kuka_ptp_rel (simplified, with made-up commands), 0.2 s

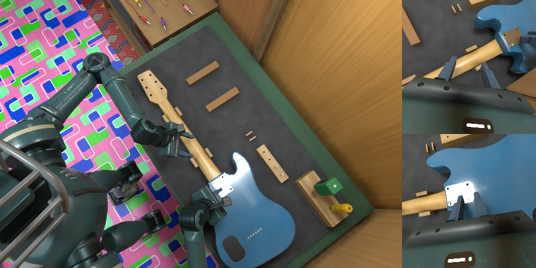R joints 60 52 -58 127 -131 88 59, 477 -189 106, 57 7 -82, 10 -100 -1, 24. L joints 75 33 -76 122 -129 77 54, 461 14 123, 53 -36 -77, -55 -84 1, 56. Torso joints 364. Base. Camera 400 -182 1128, 11 21 -97, 88 -48 0

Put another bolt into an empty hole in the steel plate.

R: PTP_REL {A1 2.21, A2 -0.93, A3 1.12, A4 -1.43, A5 2.25, A6 1.54, A7 -1.17}
